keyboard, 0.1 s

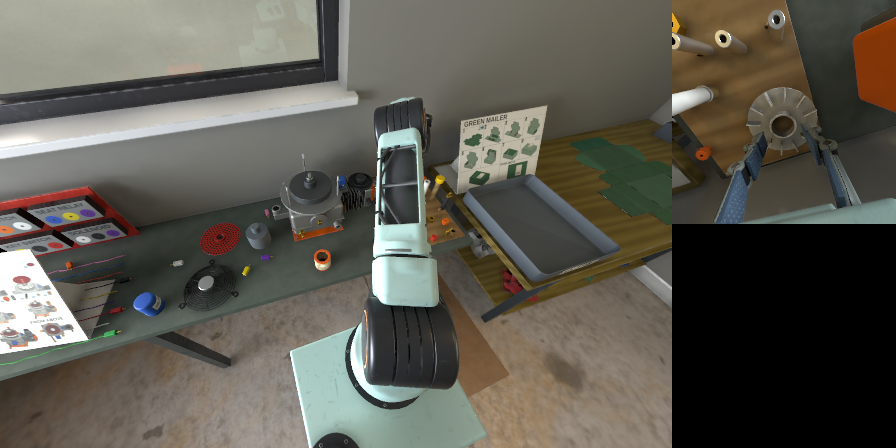R 225 682 761, -3 99 17, -98 1 -21, 61. Base. Camera 1540, 0 79 61, 100 0 0

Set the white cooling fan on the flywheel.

> f3
